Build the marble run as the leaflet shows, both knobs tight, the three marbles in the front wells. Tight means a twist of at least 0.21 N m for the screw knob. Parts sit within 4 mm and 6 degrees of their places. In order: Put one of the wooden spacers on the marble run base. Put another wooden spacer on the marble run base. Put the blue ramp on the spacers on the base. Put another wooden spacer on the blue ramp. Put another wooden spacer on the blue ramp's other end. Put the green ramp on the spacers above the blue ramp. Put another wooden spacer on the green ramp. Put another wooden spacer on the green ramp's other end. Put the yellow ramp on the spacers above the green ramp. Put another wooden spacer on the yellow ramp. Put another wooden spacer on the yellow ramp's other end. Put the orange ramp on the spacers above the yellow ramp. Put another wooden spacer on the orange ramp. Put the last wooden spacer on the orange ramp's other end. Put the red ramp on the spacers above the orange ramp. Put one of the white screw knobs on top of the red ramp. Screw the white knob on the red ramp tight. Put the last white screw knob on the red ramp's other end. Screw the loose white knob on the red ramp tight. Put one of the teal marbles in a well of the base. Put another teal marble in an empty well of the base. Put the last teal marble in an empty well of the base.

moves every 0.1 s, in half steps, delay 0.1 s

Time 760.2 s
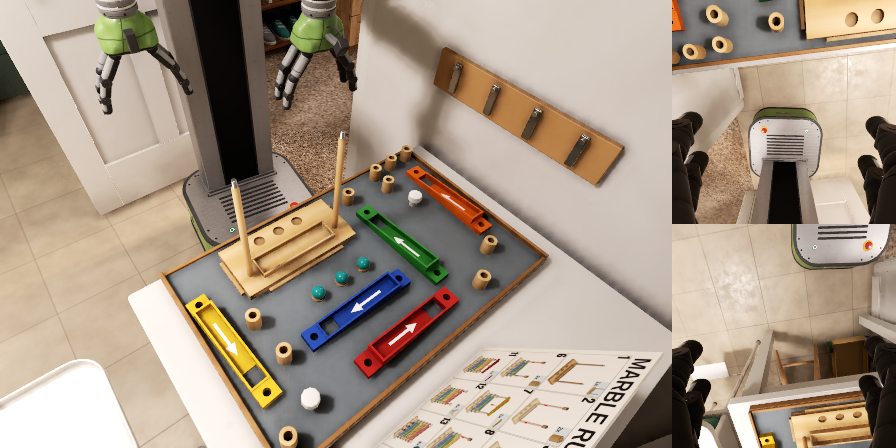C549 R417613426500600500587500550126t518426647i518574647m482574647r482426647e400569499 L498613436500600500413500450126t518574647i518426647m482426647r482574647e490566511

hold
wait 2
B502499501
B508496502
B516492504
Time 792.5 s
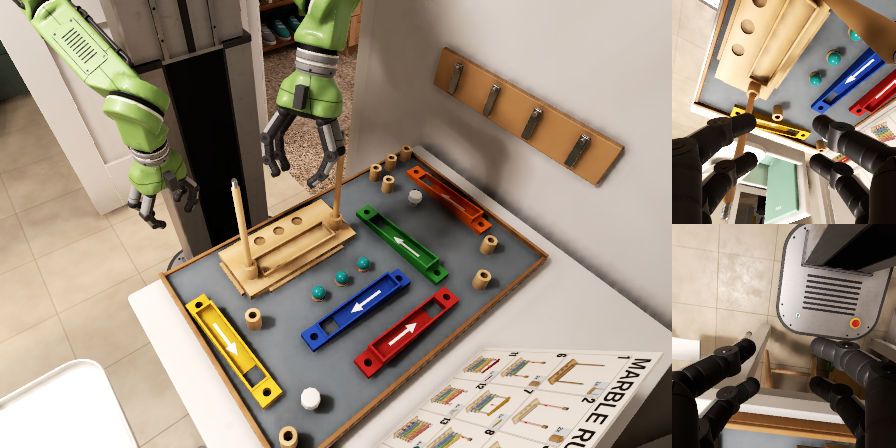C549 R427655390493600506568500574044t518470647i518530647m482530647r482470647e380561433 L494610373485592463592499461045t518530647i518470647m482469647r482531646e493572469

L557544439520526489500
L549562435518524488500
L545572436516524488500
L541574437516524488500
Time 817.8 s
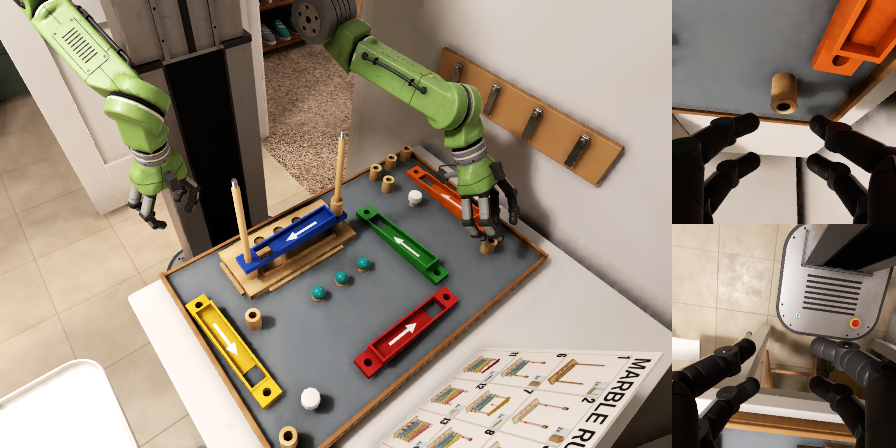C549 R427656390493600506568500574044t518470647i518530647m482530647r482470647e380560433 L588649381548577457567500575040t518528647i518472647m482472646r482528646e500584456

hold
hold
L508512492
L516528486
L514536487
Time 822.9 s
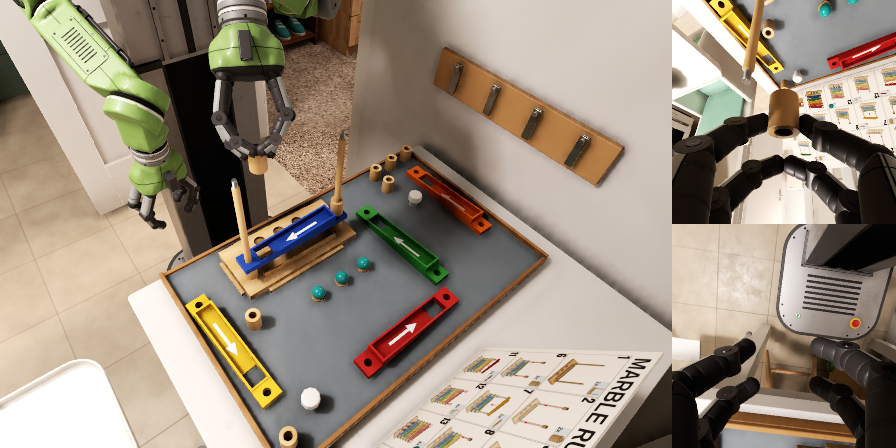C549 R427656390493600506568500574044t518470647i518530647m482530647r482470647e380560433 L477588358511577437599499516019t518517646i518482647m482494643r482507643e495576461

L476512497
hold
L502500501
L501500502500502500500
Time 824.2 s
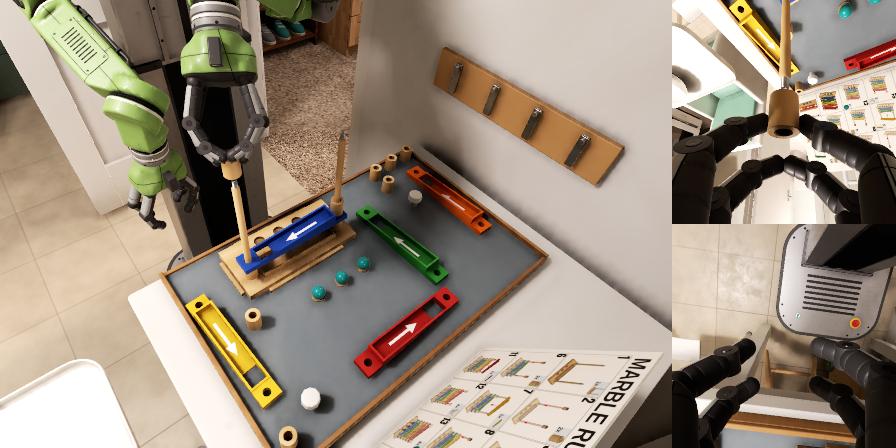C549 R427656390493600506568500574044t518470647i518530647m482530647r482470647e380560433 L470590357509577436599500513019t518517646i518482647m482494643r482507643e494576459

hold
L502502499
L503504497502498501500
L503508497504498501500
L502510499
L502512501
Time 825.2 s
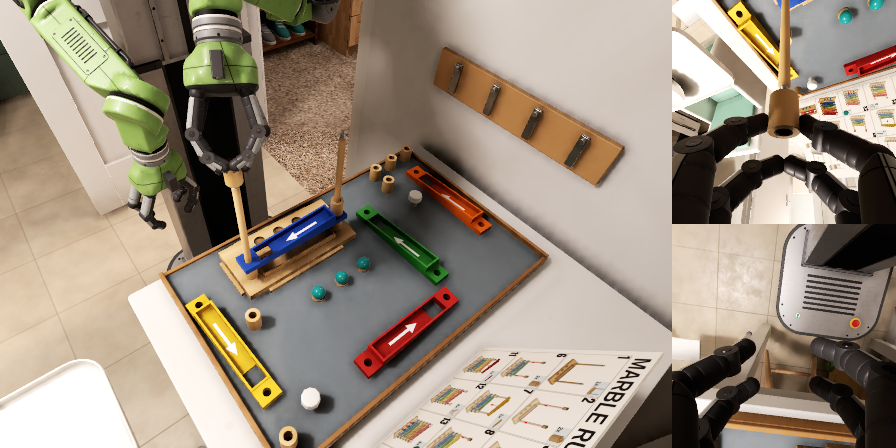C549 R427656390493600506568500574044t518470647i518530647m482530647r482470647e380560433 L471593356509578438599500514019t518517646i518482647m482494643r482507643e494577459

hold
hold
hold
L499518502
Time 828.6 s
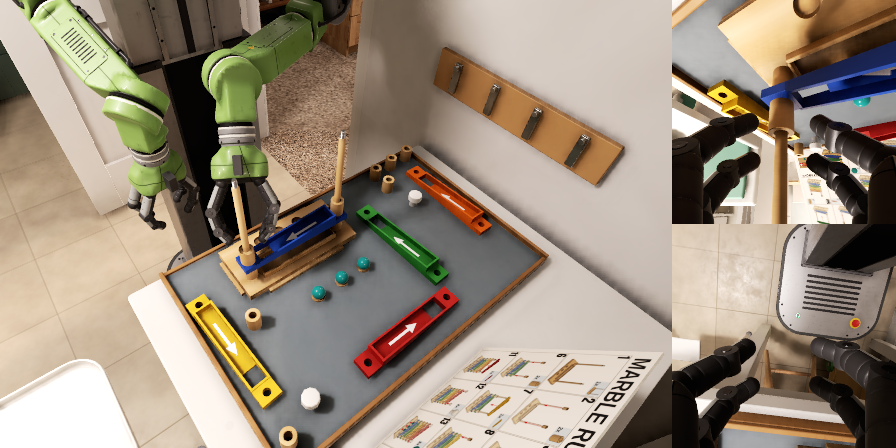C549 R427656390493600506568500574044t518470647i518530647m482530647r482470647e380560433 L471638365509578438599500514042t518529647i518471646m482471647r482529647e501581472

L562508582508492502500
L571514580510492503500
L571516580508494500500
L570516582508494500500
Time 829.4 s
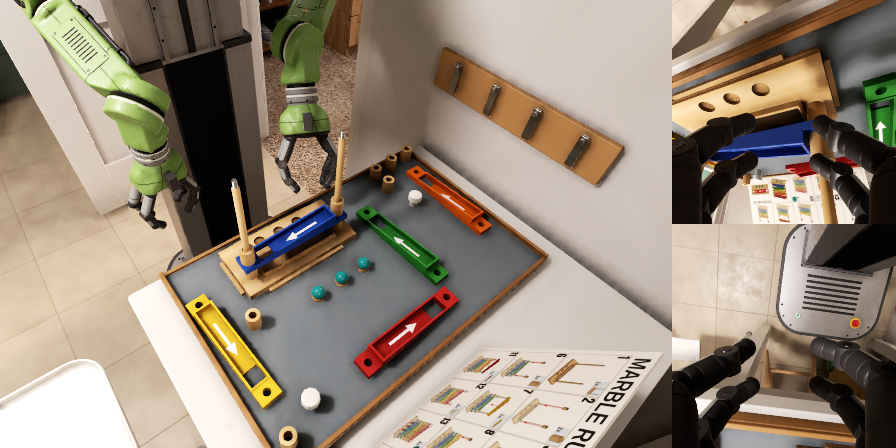C549 R427655390493600506568500574044t518470647i518530647m482530647r482470647e380560433 L498642402512585448597501524044t518530647i518470646m482470647r482531647e502568507

L577510536515486504500e354506472
L580508504519482505500e401528423
L583506469525480507500
L585504443528478510500
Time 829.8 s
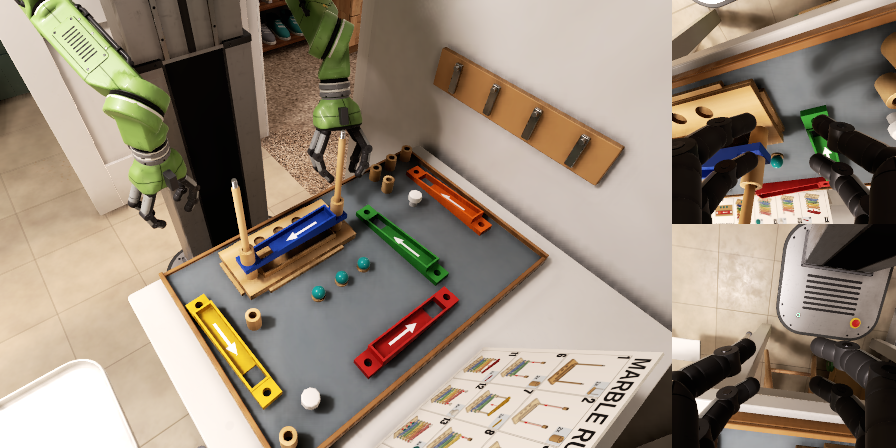C549 R427655390493600506568500574044t518470647i518530647m482530647r482470647e380560433 L514645411513590459594501534044t518530647i518470646m482470647r482531647e475569503

L581500425528474512500
L575498417527474514500
L571496416527476514500
L570498420527478514500
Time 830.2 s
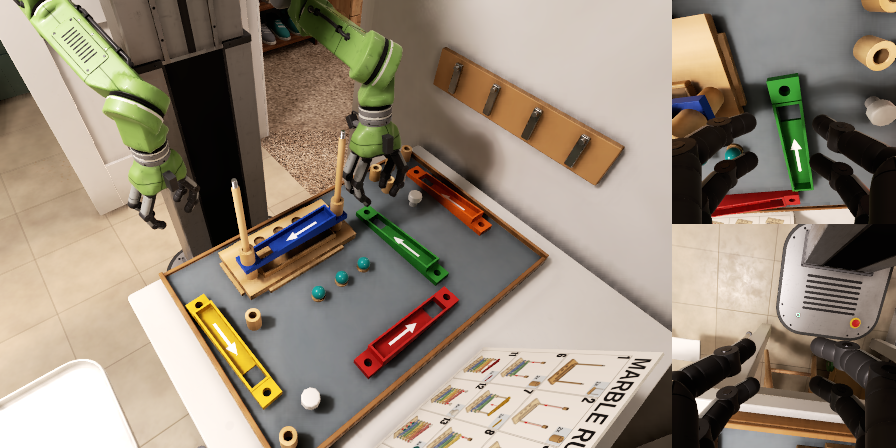C549 R427655390493600506568500574044t518470647i518530647m482530647r482470647e380560433 L531646397510597480587501550044t518530647i518470646m482470647r482531647e486580475

L565500425525478515500
L549512443517482513500
L530528467510490507500
L511528489
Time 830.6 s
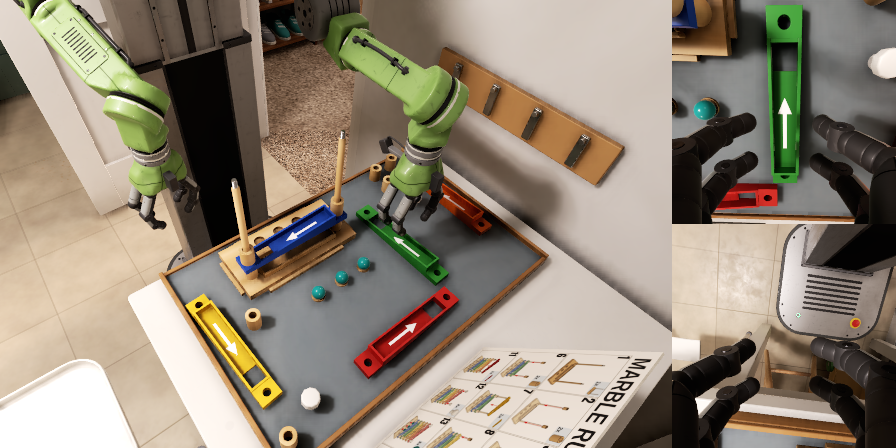C549 R427656390493600506568500574044t518470647i518530647m482530647r482470647e380560433 L544647381501600498578501563044t518530647i518470646m482470647r482531647e503580448

L502512499
L499502504498500499500
hold
L498500501
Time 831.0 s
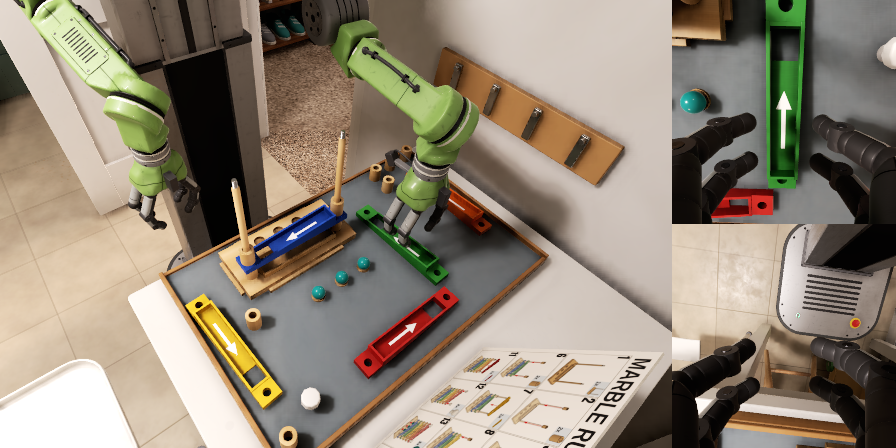C549 R427656390493600506568500574044t518470647i518530647m482530647r482470647e380560433 L546651380500600500577500564044t518530647i518470646m482470647r482531647e505580444

hold
hold
L498500499
hold
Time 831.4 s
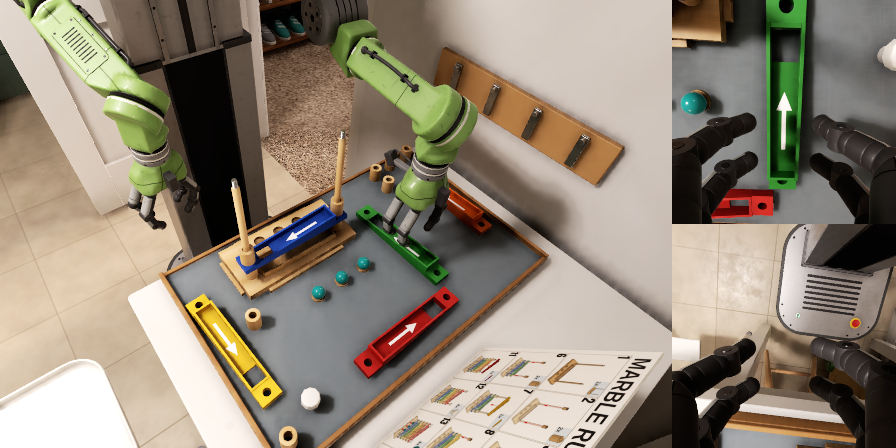C549 R427656390493600506568500574044t518470647i518530647m482530647r482470647e380560433 L546651380500600500577500564044t518530647i518470646m482470647r482531647e505580444

hold
L499502502
L499516502
L499532502
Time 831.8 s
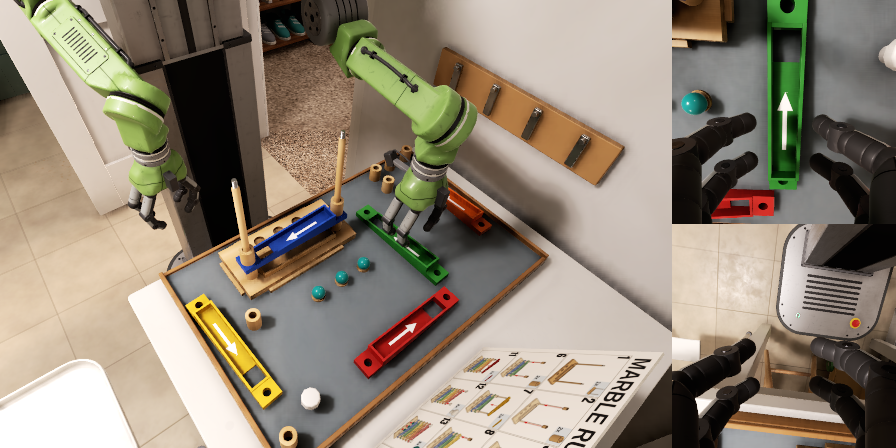C549 R427656390493600506568500574044t518470647i518530647m482530647r482470647e380560433 L545651380500600500577500564044t518530647i518470646m482470647r482531647e505580444

L501538502
L502540501
L499536502
L499528502
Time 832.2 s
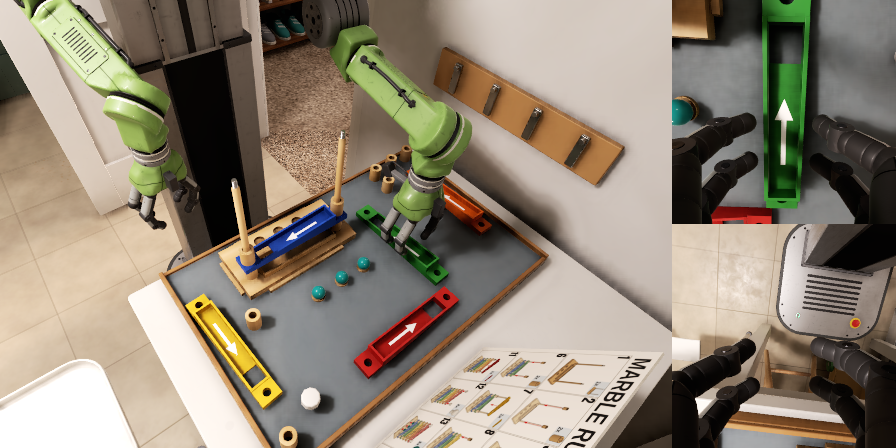C549 R427656390493600506568500574044t518470647i518530647m482530647r482470647e380560433 L546659380500600500577500564044t518530647i518470646m482470647r482531647e505581443

L499516502
L500504500
hold
Lt500497500i500503500m500503500r500497500
Lt500495500i500505500m500506500r500495500
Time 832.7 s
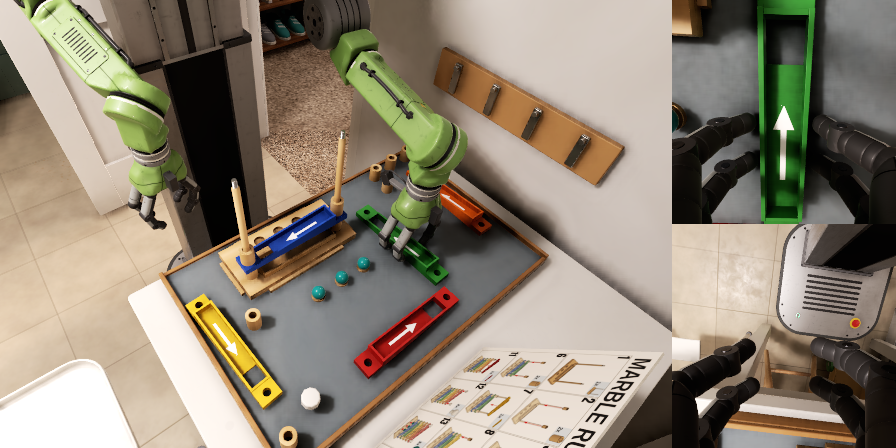C549 R427656390493600506568500574044t518470647i518530647m482530647r482470647e380560433 L546663380500600500577500564044t518530647i518470646m482470647r482531647e506581443

Lt500495500r500495500
Lt500495500i500505500m500506500r500495500
Lt500496500i500505500r500495500
Lt500494498i500508498m500509497r500491498
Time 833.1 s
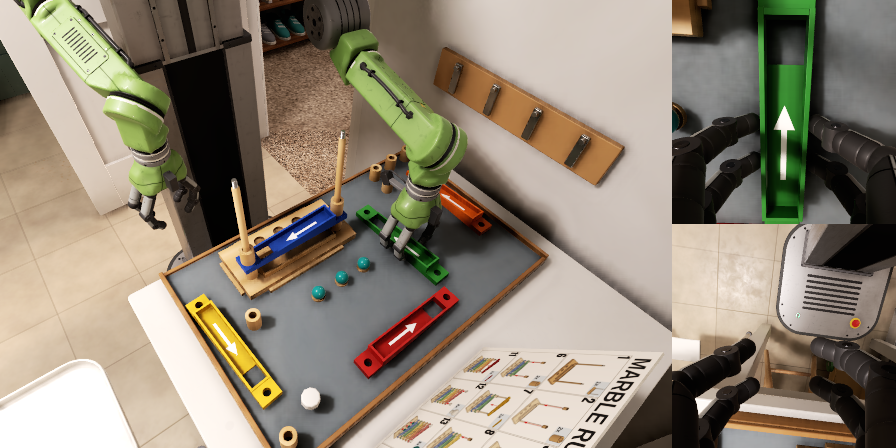C549 R427656390493600506568500574044t518470647i518530647m482530647r482470647e380560433 L546663380500600500577500564035t518525647i518474647m482475647r482526647e506581443

Lt500483494i500524491m500525490r500476491
Lt500474488i500536482m500537481r500464482
Lt500477490i500533485m500533485r500467485
Lt500478491i500530487m500531486r500469486
Lm500531487r500470487
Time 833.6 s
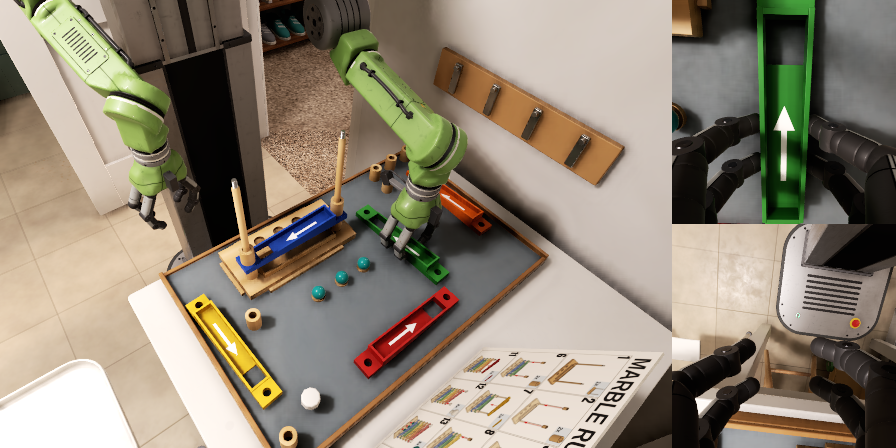C549 R427656390493600506568500574044t518470647i518530647m482530647r482470647e380560433 L546663380500600500577500564031t518523646i518476646m482477646r482523646e506581443

hold
Lt500479492
hold
hold
hold
L501498502
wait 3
L498474499
L496448499500502500500i500529488m500530488r500471488
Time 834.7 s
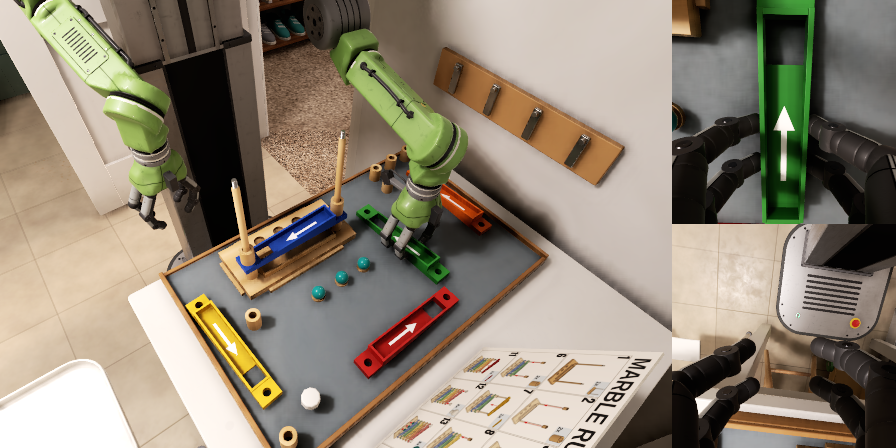C549 R427656390493600506568500574044t518470647i518530647m482530647r482470647e380560433 L546663380500600500577500564031t518523646i518476646m482477646r482523646e506581443

L488430497500512500500
L481424493500522500500
L474428489500530500500
L470438488502536501500
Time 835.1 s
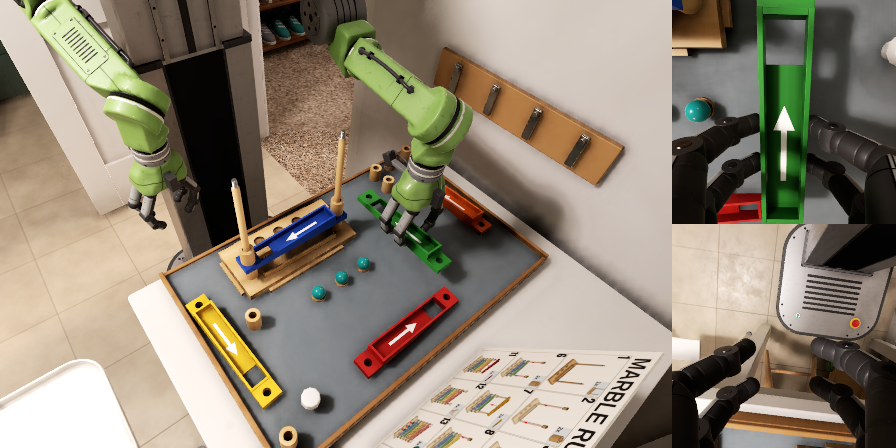C549 R427656390493600506568500574044t518470647i518530647m482530647r482470647e380560433 L544649379500600499582500558031t518523646i518476646m482477646r482523646e504580445

L470442488502538501500
L471442486500538500500
L468444487500538500500
L468442489501538502500
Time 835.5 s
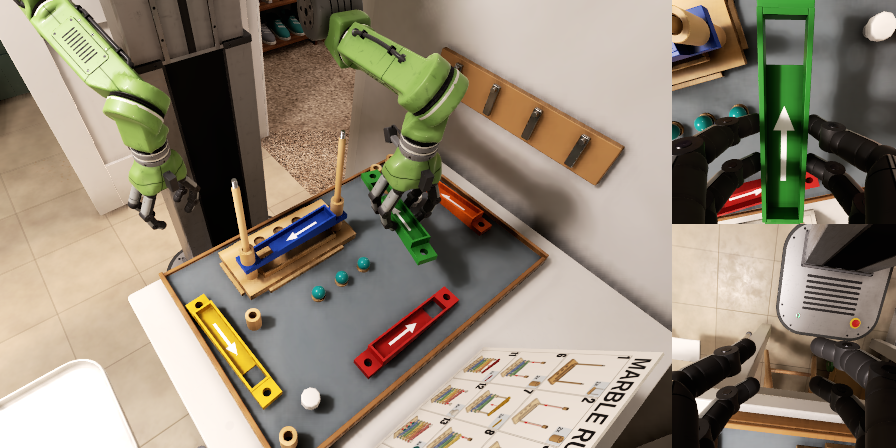C549 R427656390493600506568500574044t518470647i518530647m482530647r482470647e380560433 L537636376501600500594500534031t518523646i518476646m482477646r482523646e502578445

L465440490501538502500
L465438492500538500500
L464440496500536500500
L464438496502536501500
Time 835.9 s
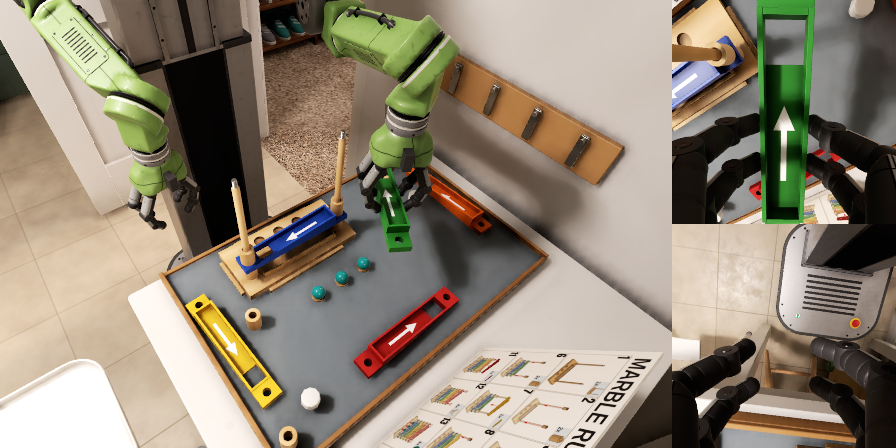C549 R427656390493600506568500574044t518470647i518530647m482530647r482470647e380560433 L530623374500600500600500505031t518523646i518476646m482477646r482523646e501575444

L463436498502538501500
L461436497501538502500
L461436499501536502500e494458498
Re499504504 L461438499502536501500e491448502
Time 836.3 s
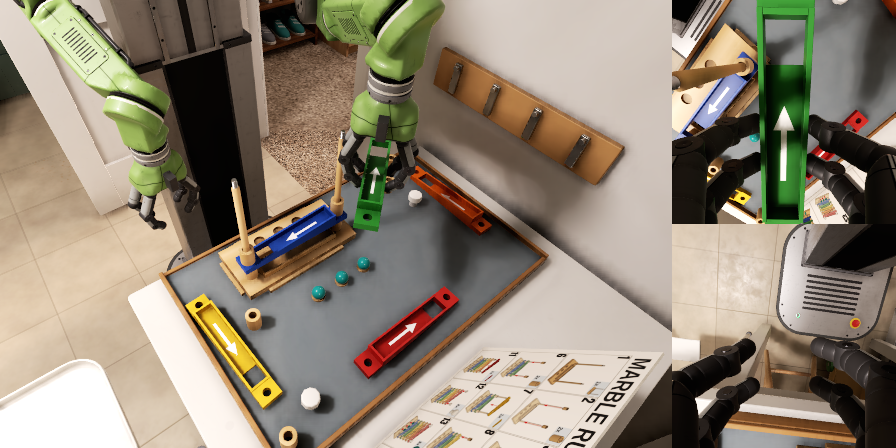C549 R427656390493600506568500574044t518470647i518530647m482530647r482470647e380560433 L522610373500600500597500477031t518523646i518476646m482477646r482523646e500570444

L461442499500538500500e491448504
L460450501499538502500e493452504
L462460502501536502500e492458506
L462472502502536501500e493470504
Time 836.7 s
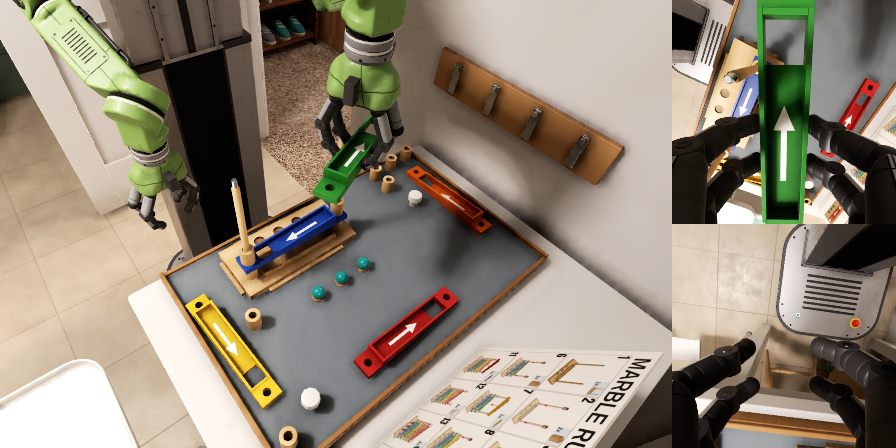C549 R427656390493600506568500574044t518470647i518530647m482530647r482470647e380561433 L513597373500600500587500451031t518523646i518476646m482477646r482523646e498559444

L454480500500536500500
L444486499500536500500
L428496498499530502500
L418508498499524502500
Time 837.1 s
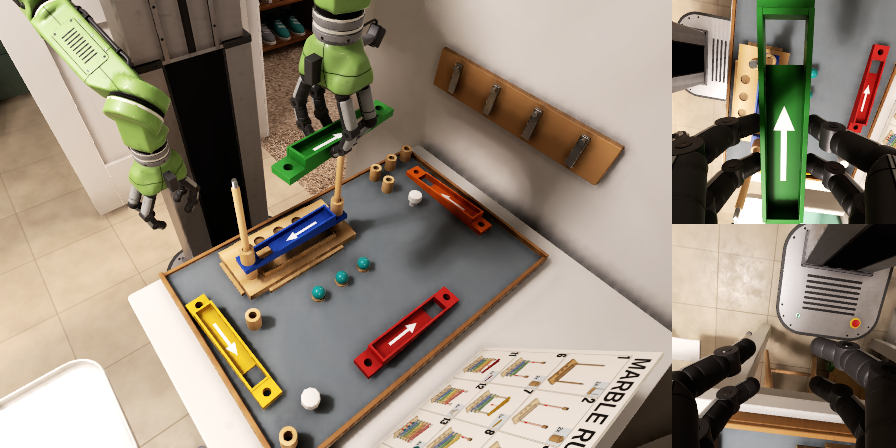C549 R427656390493600506568500574044t518470647i518530647m482530647r482470647e380561433 L503592373501600500571500429031t518523646i518476646m482477646r482523646e496555445

L428516497500514500500
L451520497500506500500
L475514499
hold
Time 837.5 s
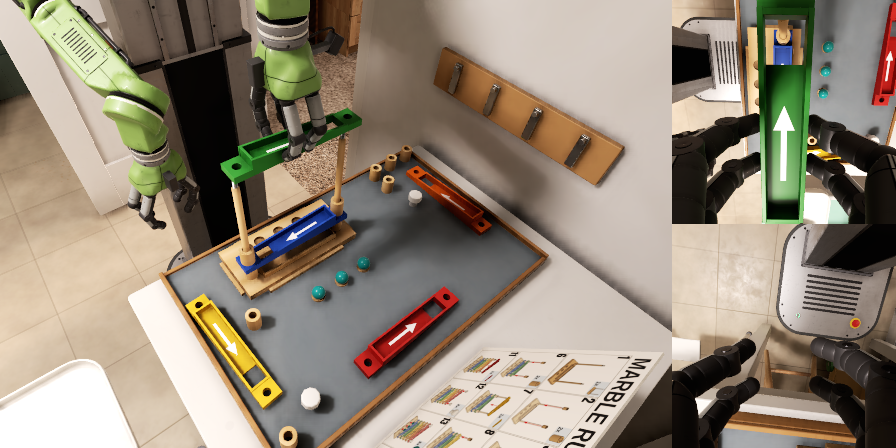C549 R427656390493600506568500574044t518470647i518530647m482530647r482470647e380561433 L488595372501600500562500421031t518523646i518476646m482477646r482523646e493557445

hold
hold
hold
hold
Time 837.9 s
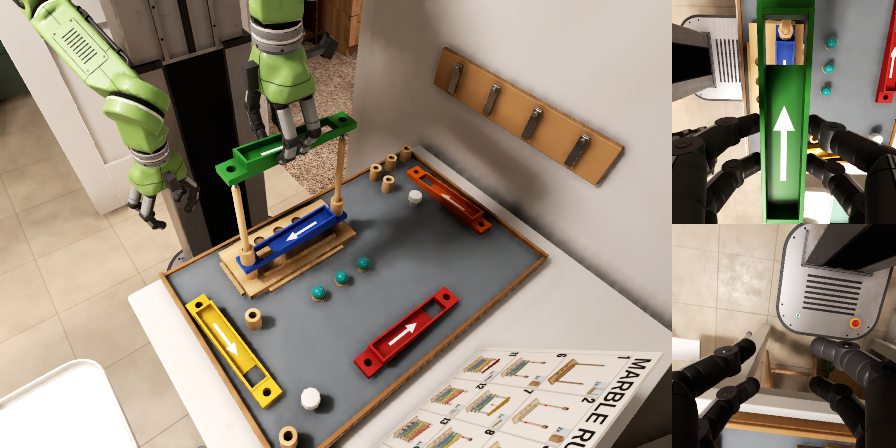C549 R427656390493600506568500574044t518470647i518530647m482530647r482470647e380560433 L487596372501600500562500421031t518523646i518476646m482477646r482523646e493557445

L500500500
L502504501499502502500
L504508501
L502510501
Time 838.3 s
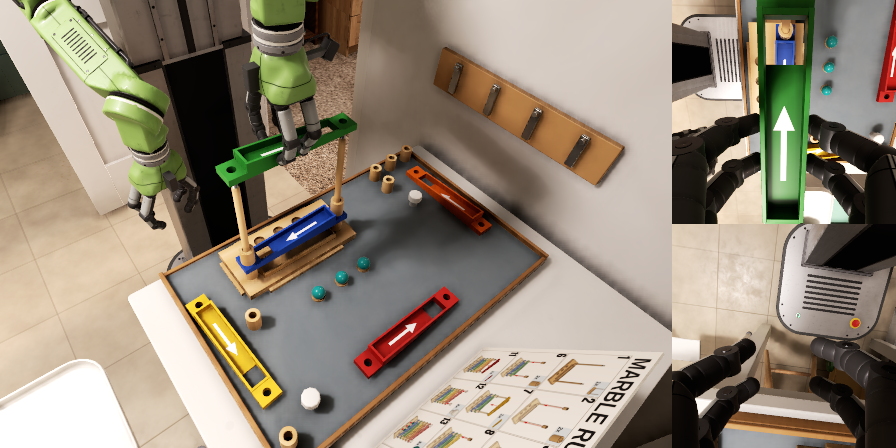C549 R427656390493600506568500574044t518470647i518530647m482530647r482470647e380560433 L487597372500600500561500421031t518523646i518476646m482477646r482523646e493557445

L502510501
L502510501
L500510500
L500508500e499496502
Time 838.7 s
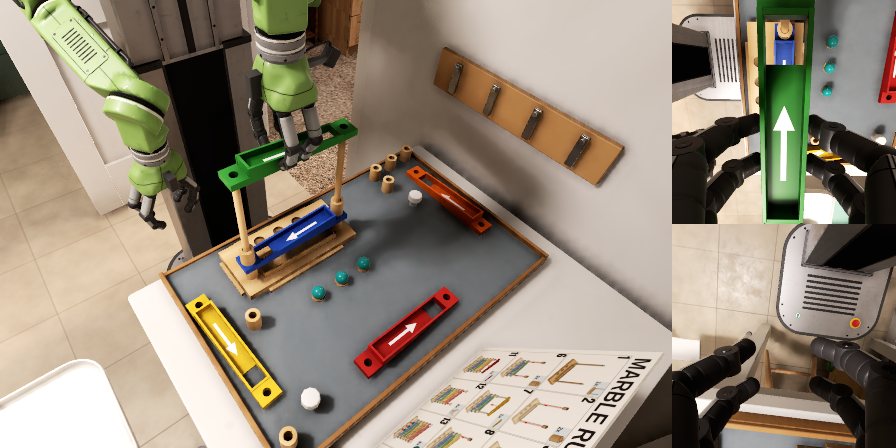C549 R427656390493600506568500574044t518470647i518530647m482530647r482470647e380560433 L487599372500600500561500421031t518523646i518476646m482477646r482523646e493559445

hold
L499500502
hold
hold
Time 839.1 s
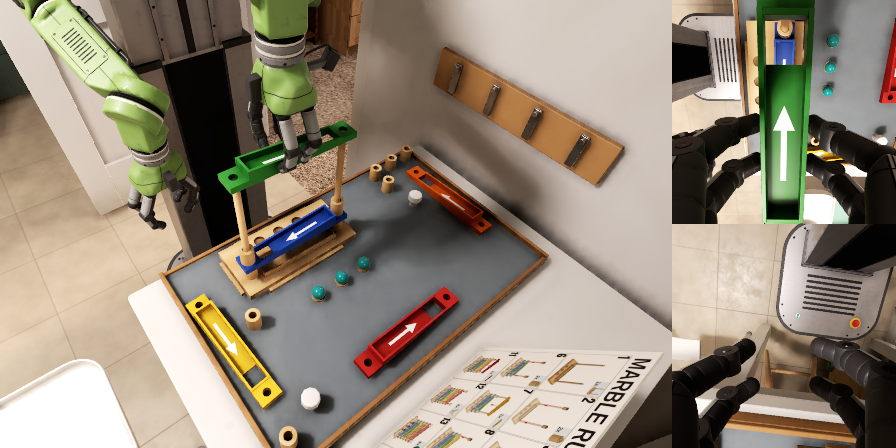C549 R427656390493600506568500574044t518470647i518530647m482530647r482470647e380560433 L487600372500600500561500421031t518523646i518476646m482477646r482523646e493558446

L501518502
L501540502
L500562500
L500576500
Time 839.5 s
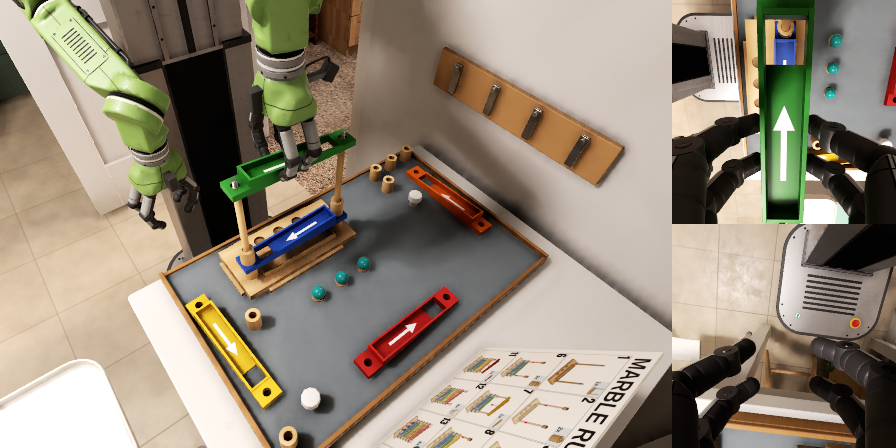C549 R427656390493600506568500574044t518470647i518530647m482530647r482470647e380561433 L487606372500600500561500421031t518523646i518476646m482477646r482523646e493561446

L499588502500500500500
L501594502
L502592501
L500586500
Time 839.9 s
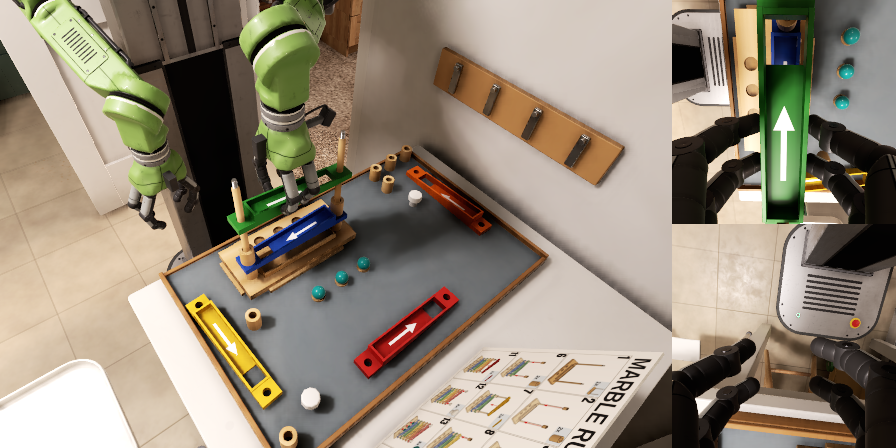C549 R427656390493600506568500574044t518470647i518530647m482530647r482470647e380560433 L487625372500600501561501421031t518523646i518476646m482477646r482523646e494569448

L499570502
L499550502t500484494i500522492m500523492r500478492
L499526502t500495498i500508498m500508498r500492498
Lt500501500i500499500m500499500r500501500
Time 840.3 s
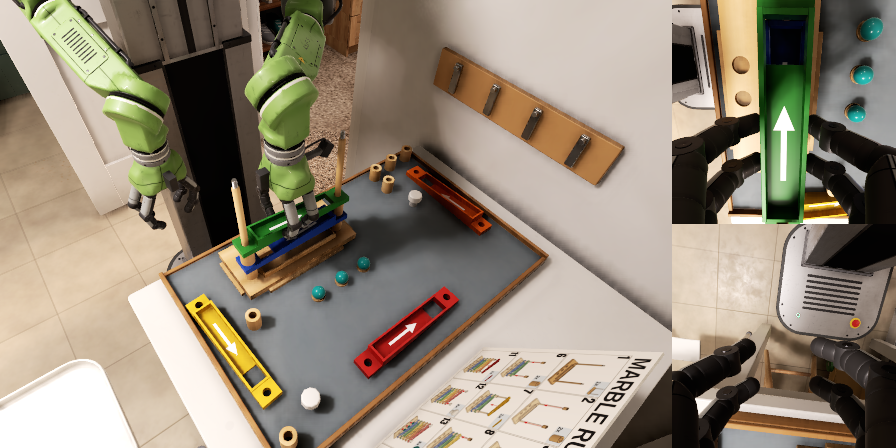C549 R427656390493600506568500574044t518470647i518530647m482530647r482470647e380560433 L487639372500600501561501421031t518523646i518476646m482476646r482524646e494573448

Lt500501500i500499500m500499500r500501500
Lt500501500i500499500m500499500r500501500
L502500501t500502500i500498500m500498500r500502500
Lt500505500i500495500m500495500r500505500
Lt500505500i500495500m500495500r500505500
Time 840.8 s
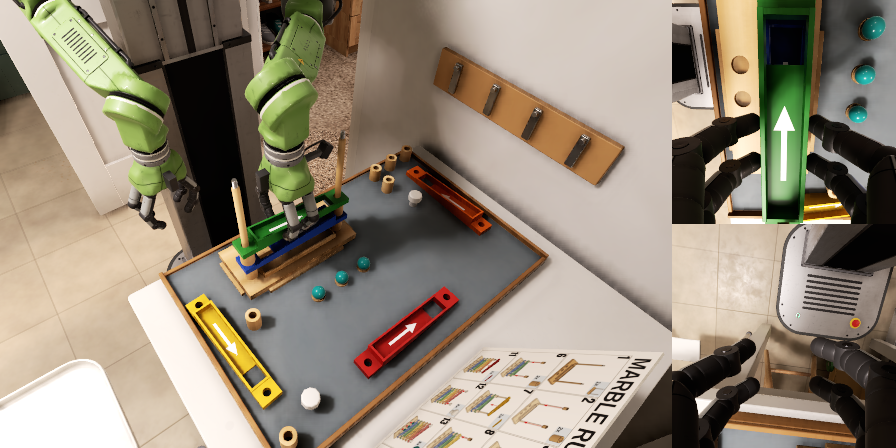C549 R427656390493600506568500574044t518470647i518530647m482530647r482470647e380561433 L487639372500600500561500421036t518526646i518474646m482474647r482526646e494574449

Li500497500
hold
hold
hold
L498476506500496500500
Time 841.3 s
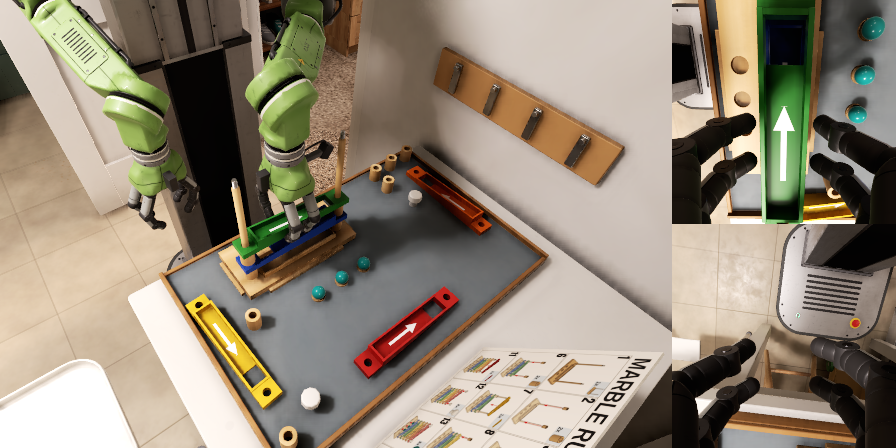C549 R427656390493600506568500574044t518470647i518530647m482530647r482470647e380560433 L487639372500600500561500421045t518531646i518469646m482469647r482531646e494574449

L494454515498490501500t500498500i500502500m500503500r500497500
L479462540492472508500t500497499i500505499m500506499r500495499
L467484567488452513500t500488497i500517496m500517496r500483496
L472498579486440515500t500498500i500503500m500503500r500497500
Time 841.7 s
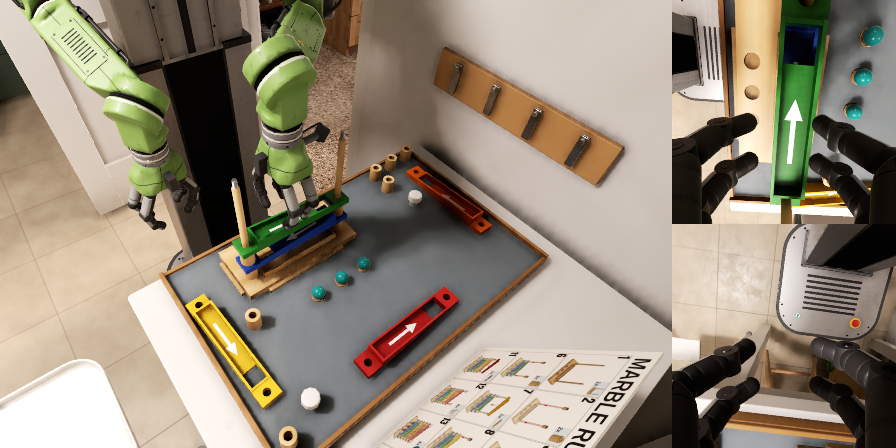C549 R427656390493600506568500574044t518470647i518530647m482530647r482470647e380561433 L485633376498600497569499427042t518529646i518471646m482471646r482529646e494572454

L484506579484436512500t500491498i500512497m500512497r500488497
L506512568481436509500t500505502i500492502m500492502r500508502
L528514558481438507500i500493502e515492604
L545516548480438505500r500509502
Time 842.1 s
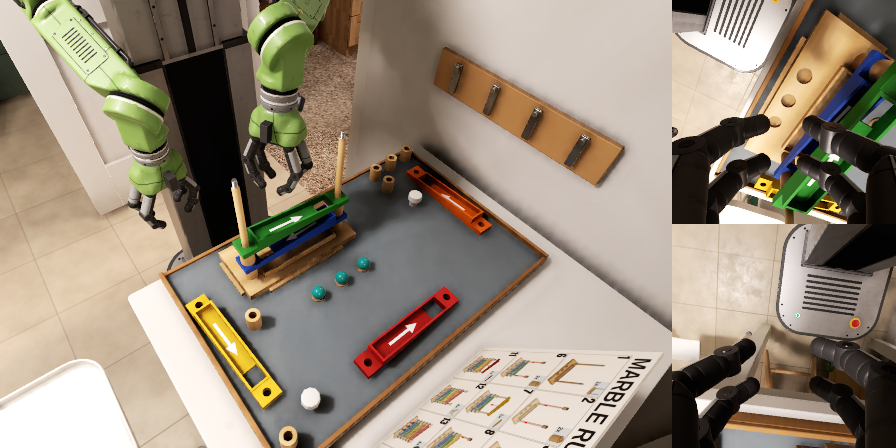C549 R427655390493600506568500574044t518470647i518530647m482530647r482470647e380561433 L482633392494598482594499466025t518522645i518481644m482481644r482519644e497570478

L552518544481438503500
L557518543480438498500
L560518544480438497500
L567516544479438494500
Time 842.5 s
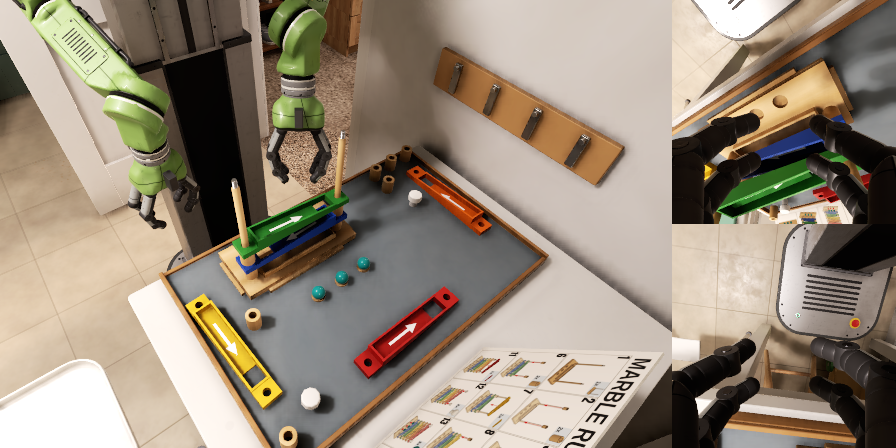C549 R427655390493600506568500574044t518470647i518530647m482530647r482470647e380561433 L493637401504594467599500513039t518528647i518473647m482472646r482528646e499566497

L573516543480438490500
L583516546482438489500
L591516546483438487500
L595516545484436483500
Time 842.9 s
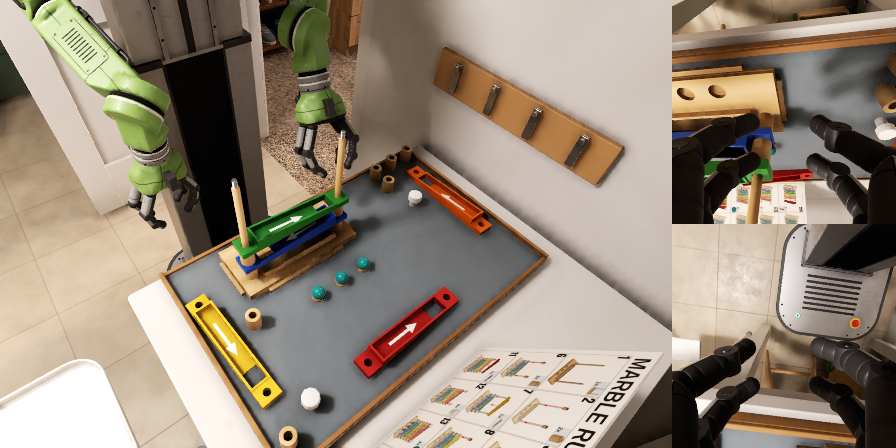C549 R427655390493600506568500574044t518470647i518530647m482530647r482470647e380561433 L509640411526588460583501556039t518528647i518472647m482472646r482528646e499562509

L595516545486438482500
L591520538490444483500
L583524529494452486500
L562532515497470489500
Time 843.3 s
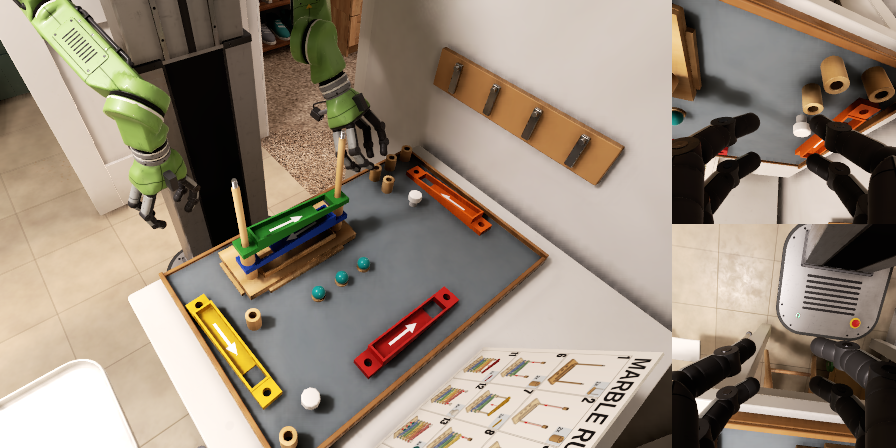C549 R427655390493600506568500574044t518470647i518530647m482530647r482470647e380561433 L529643421552580469551501586039t518528647i518472647m482472646r482528646e489562510

L541534501500486494500
L523522498
L509508498
Le502524509
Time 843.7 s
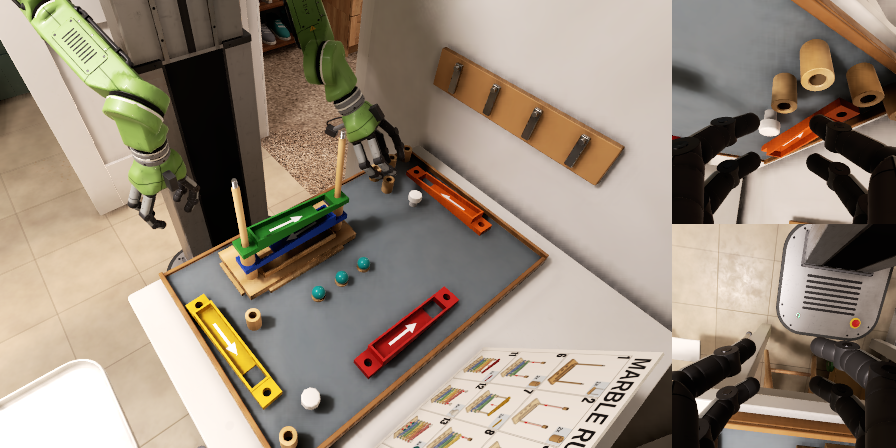C549 R427655390493600506568500574044t518470647i518530647m482530647r482470647e380561433 L539649423559577476538500593039t518528647i518472647m482472646r482528646e481567504

Le502524509
Le500526508
Le500524508
L501500498e500526508
L501502496
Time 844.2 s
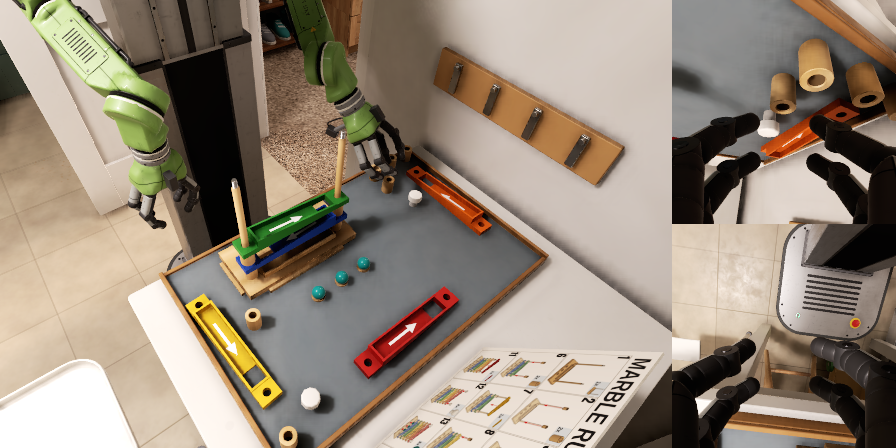C549 R427655390493600506568500574044t518470647i518530647m482530647r482470647e380561433 L539649423559577476538500593039t518528647i518472647m482472646r482528646e481567504

Le502524509
Le500526508
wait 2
L511514497
L521528493500498500500
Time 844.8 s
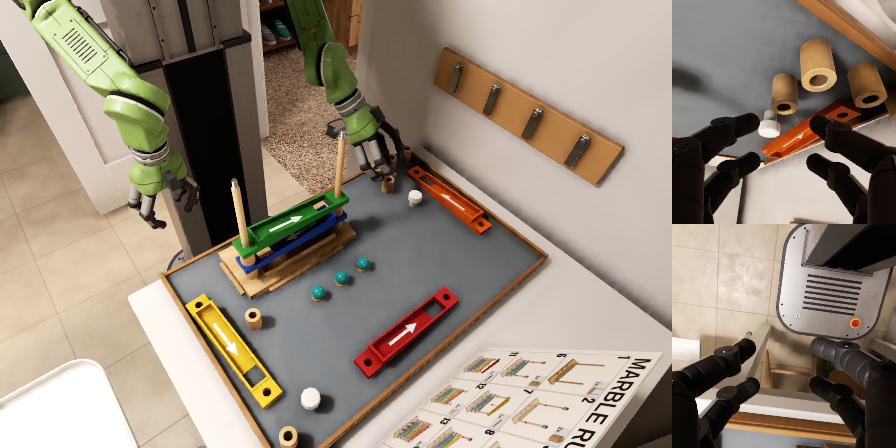C549 R427655390493600506568500574044t518470647i518530647m482530647r482470647e380561433 L539649422559577476538500593039t518528647i518472647m482472646r482528646e481567503

Re500498500 L517536492e490526476
L507534496
L502520499
hold
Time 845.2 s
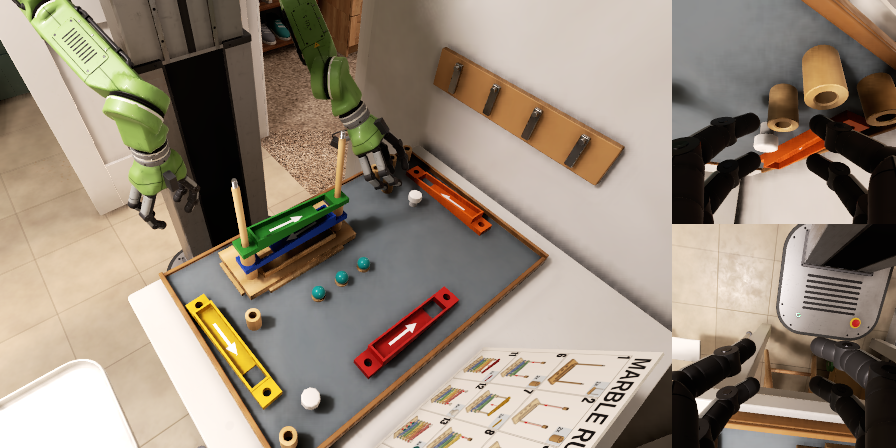C549 R427656390493600506567500574044t518470647i518530647m482530647r482470647e380561433 L542656421560577476537500593039t518528647i518472647m482472646r482528646e479572499

L500502500
Lt500497500i500503500m500503500r500498500
Lt500492500i500508500m500508500r500492500
Lt500488500i500512500m500512500r500489500
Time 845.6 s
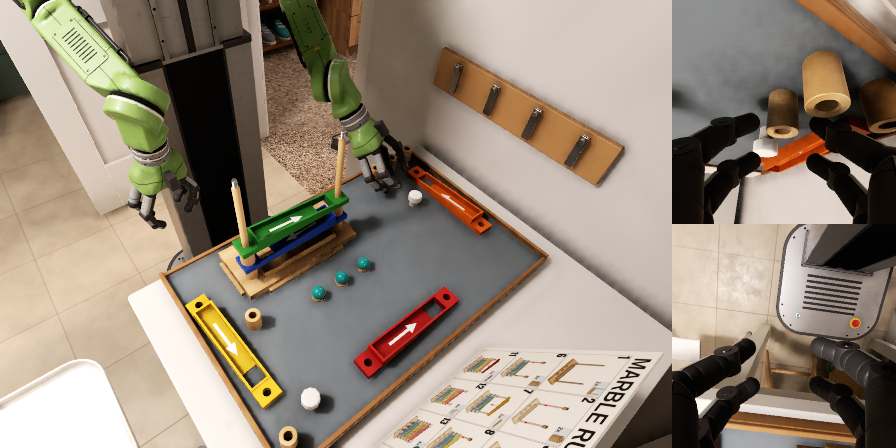C549 R427655390493600506568500574044t518470647i518530647m482530647r482470647e380561433 L542657422560577476537500593038t518527647i518473647m482473646r482528646e479572498

Lt500490500i500511500m500511500r500489500
Lt500497499i500505499m500505499r500496499
Lt500494497i500510496m500508497r500492497
Lt500490495i500517492m500512494r500488494
